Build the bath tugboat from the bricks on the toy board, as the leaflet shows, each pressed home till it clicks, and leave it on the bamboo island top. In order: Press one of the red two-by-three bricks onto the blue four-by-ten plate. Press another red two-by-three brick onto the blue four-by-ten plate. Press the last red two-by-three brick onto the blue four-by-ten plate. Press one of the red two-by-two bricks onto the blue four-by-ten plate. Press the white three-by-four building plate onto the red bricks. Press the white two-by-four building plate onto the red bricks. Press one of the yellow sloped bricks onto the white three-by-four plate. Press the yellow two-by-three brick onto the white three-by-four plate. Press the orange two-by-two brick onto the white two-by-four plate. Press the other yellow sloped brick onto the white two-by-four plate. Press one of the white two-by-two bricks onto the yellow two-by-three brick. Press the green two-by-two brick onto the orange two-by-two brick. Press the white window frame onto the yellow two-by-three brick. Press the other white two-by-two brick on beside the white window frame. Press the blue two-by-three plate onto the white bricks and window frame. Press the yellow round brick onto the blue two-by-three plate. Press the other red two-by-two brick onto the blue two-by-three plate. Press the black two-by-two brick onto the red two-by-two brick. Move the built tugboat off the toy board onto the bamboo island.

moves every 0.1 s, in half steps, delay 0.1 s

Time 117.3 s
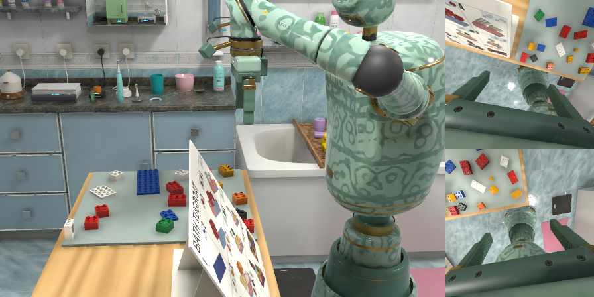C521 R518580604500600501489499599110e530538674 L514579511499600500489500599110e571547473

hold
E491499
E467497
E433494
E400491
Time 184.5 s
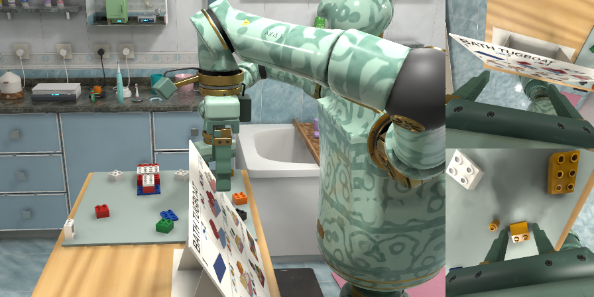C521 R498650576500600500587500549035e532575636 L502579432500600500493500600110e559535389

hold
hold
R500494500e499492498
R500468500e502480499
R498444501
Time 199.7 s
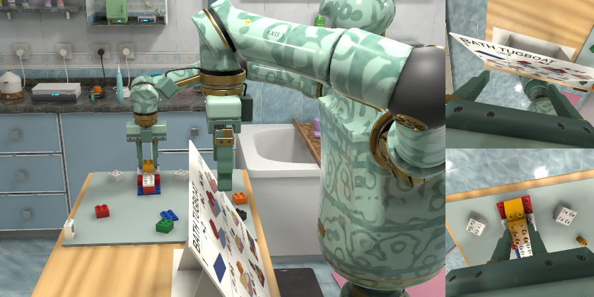C521 R449641590500600500599500514030e514573618 L502579431500600500493500600110e559534389

hold
R500512500
R500502500499500498511
R500500500
R502492499500500500500
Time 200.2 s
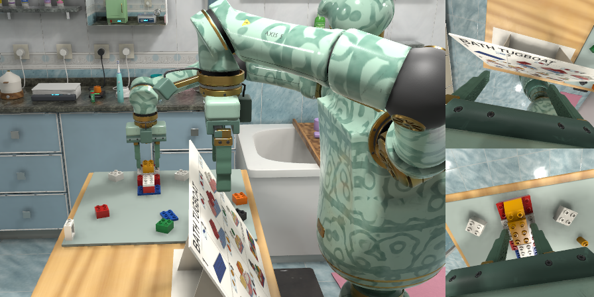C521 R448642590501600500599499514041e514573618 L501579432500600499493501600110e559535389

R502472499
R504456498
R516458491500498500500
R536472482500496500504
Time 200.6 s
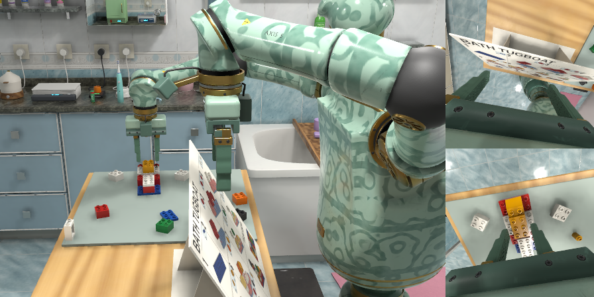C521 R450634589500600500599500514041e515569619 L501579431500600500493500600110e559534389

R565488465500494500500e526484530
R594498450500492500500
R608508442499490498500
R609514441497490499500
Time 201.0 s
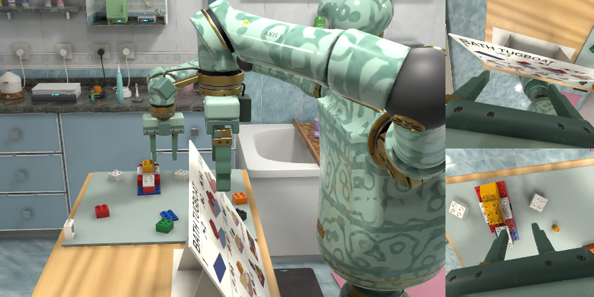C521 R468634580500600501598500520045e522567626 L502579432500600500493500600110e559535389

R609520439497490499500
R610524438499490498500
R609524439499490498500
R610524438499490498500
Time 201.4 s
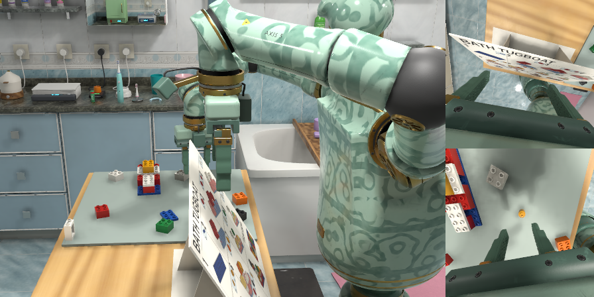C521 R491639567499600501596501527045e524570629 L502579432500600500493500600110e559535389

R609522441499490498500
R606522442497490499500
R583516455497492499500
R551508471
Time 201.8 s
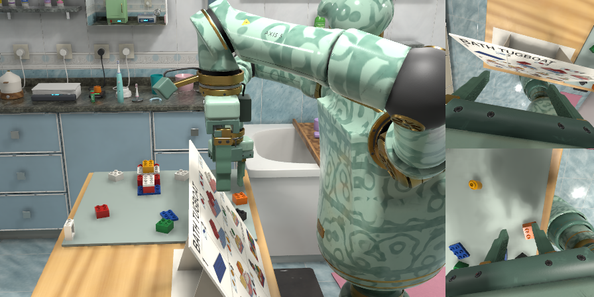C521 R510643557499600500594501533045e522572627 L502579432500600500493500600110e559535389

R524504485
R508502494
hold
hold
hold
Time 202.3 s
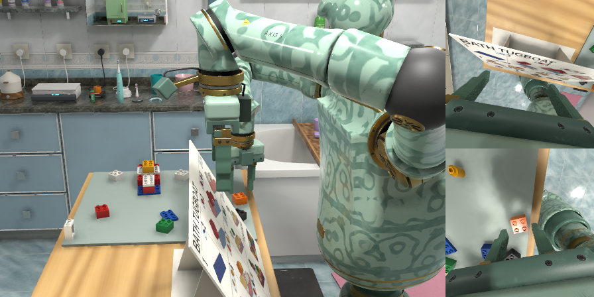C521 R515644554500600500594500534045e519574625 L502579432500600500493500600110e559535389

hold
R500500500
hold
R500500500
hold
R500500500
hold
R501502502
R501504506
R501508508
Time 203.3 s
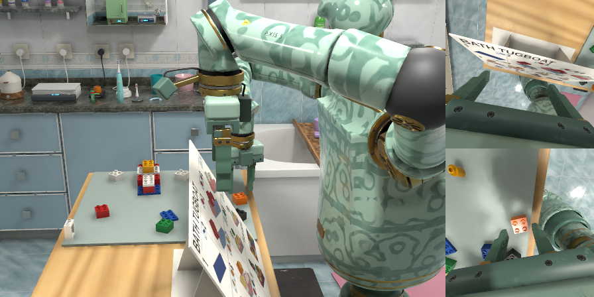C521 R515644555500600500594500534045e520574625 L502579431500600500493500600110e559535389

R502514504
R501520502e497500499
R500520500500498500500e497502497
R500516500
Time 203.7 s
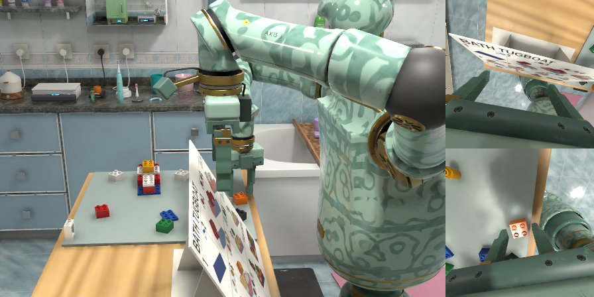C521 R515648555500600500594500534045e520575625 L502579432500600500493500600110e559535389

R502510499
R502506499500500500474
hold
hold
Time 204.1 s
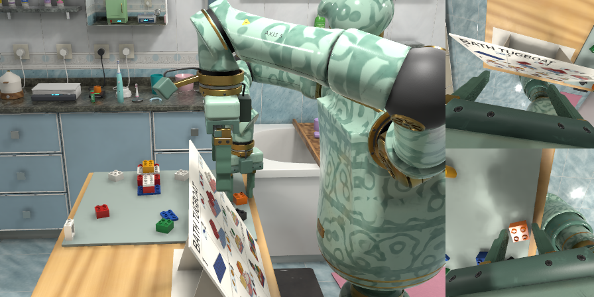C521 R514650555500600500594500535030e519576625 L502579432500600499493500600110e559535389

hold
R501492502
R501482502
R493472503500502500500
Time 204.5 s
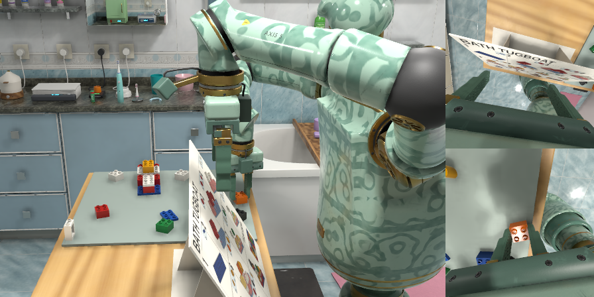C521 R515648555500600500594500535030e520575625 L501579432500600500493500600110e559535389

R476468506
R450466515500504500500
R421466528500508500500
R402466535502510499500
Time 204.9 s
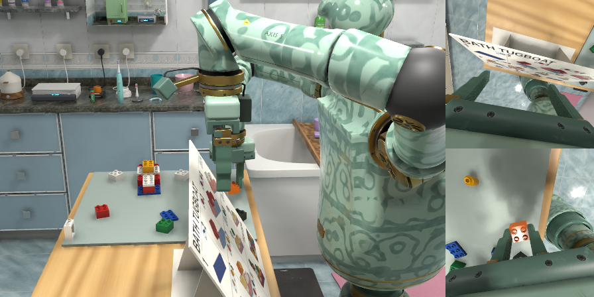C521 R504641559500600500595500532030e522571627 L502579431500600500493500600110e559535389

R396466537502510499500
R393466536501510502500
R395468535501510502500
R395472535501510502500
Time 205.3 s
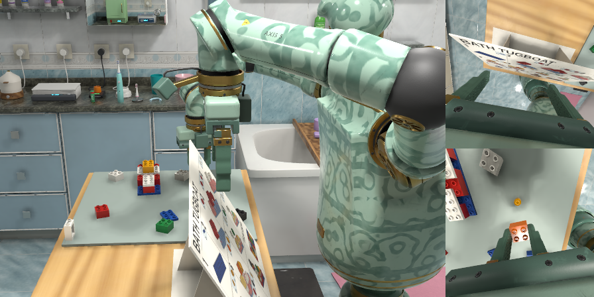C521 R482634566501600500597499524030e521567626 L502579432500600499493500600110e559535389

R396478537501510502500
R398484536502508504500
R396492537503508503500
R411502531503508501500
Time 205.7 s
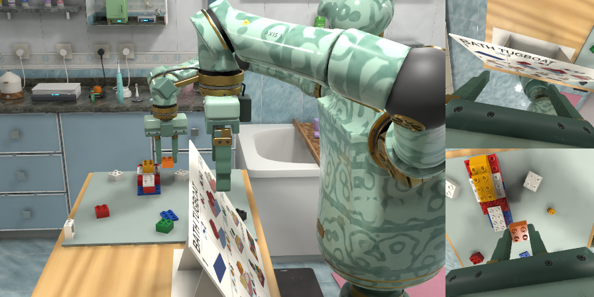C521 R459630574501600500598499518030e515566618 L502579432500600499493501600110e559535389

R439514520501506502500
R466530513
R489544505
R500542500
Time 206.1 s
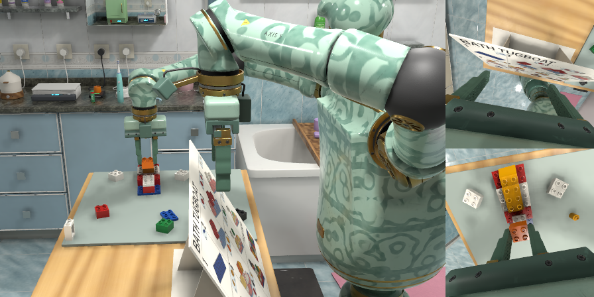C521 R450636577501600500599500515030e511570614 L502579432500600499493501600110e559535389

R502522499
hold
hold
hold
hold
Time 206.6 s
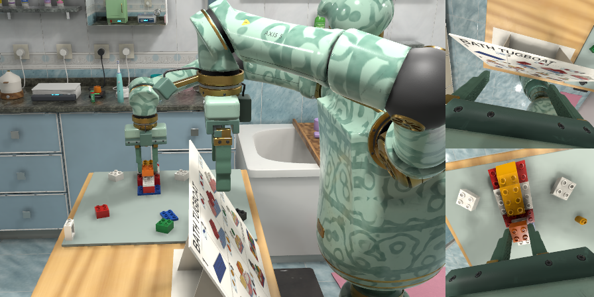C521 R450639577500600500599500515030e511571614 L501579432500600500493500600110e559535389

R502504499
R502508499500502500500
R502510499
R503510501
R503514501
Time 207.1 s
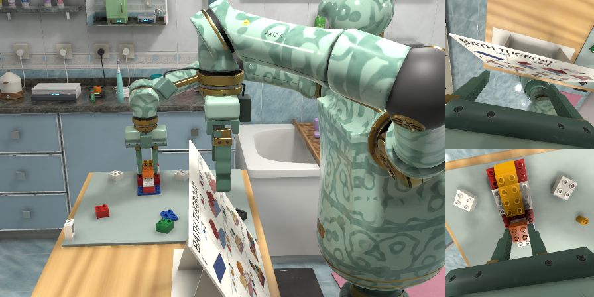C521 R451640577500600500599500514030e511572614 L502579432500600500493500600110e559535389

R503522501
R503528501
R503532501
hold
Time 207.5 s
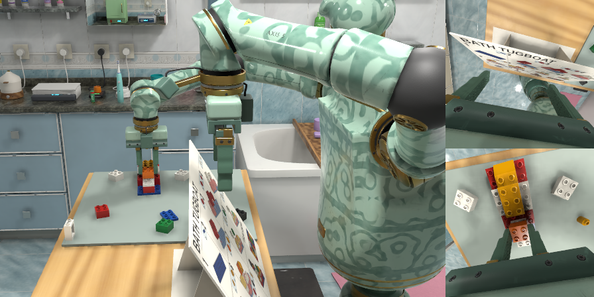C521 R451640577499600500599501514030e511572614 L502579431500600500493500600110e559535389

hold
R502518499
R502506499
R501504497
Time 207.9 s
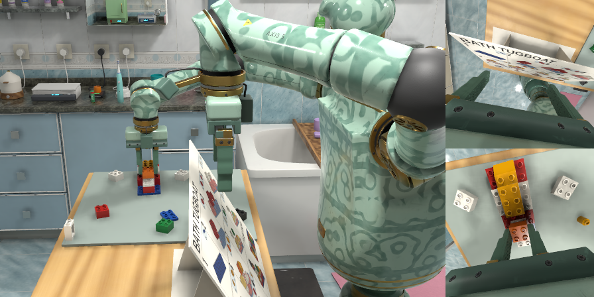C521 R451640577500600500599500514030e511572614 L502579432500600500493500600110e559535389

R500502496
R501504497500498500500
R501504502
hold
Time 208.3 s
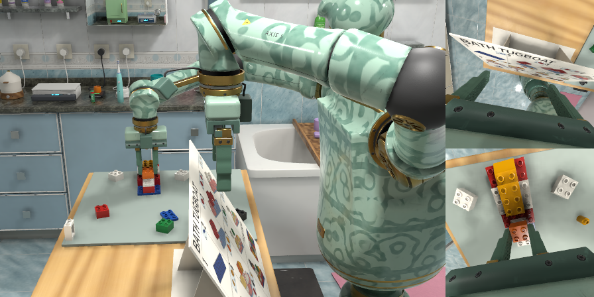C521 R451640576500600500599500515030e511572614 L502579431500600500493500600110e559535389

R502504504
R503504503
R504504500
R502506499
R500508500
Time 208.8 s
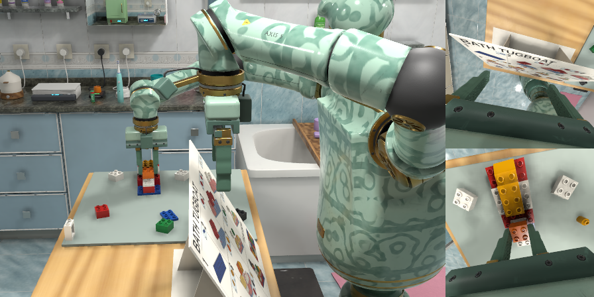C521 R451640576500600500599500515030e511572614 L502579431500600500493500600110e559535389

R500514500
R501522502
R501526502
R501532502
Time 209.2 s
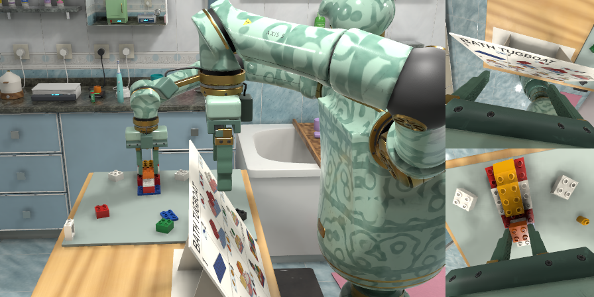C521 R451640576499600500599501515030e511572614 L502579431500600500493500600110e559535389

hold
hold
hold
R501518502
R500506500
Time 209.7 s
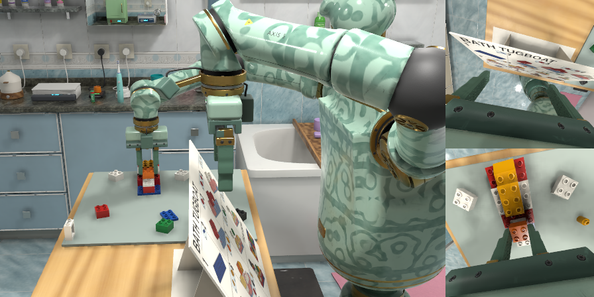C521 R451640576499600500599501515030e511572614 L502579431500600500493500600110e559535389

R499502498
hold
R500504500
R499504503
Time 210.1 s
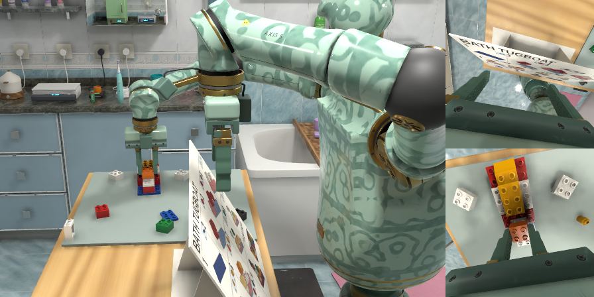C521 R451640576500600500599500515030e511572613 L502579431500600500493500600110e559535389

R502504504500502500500
R504504505
R505504502
R504504498
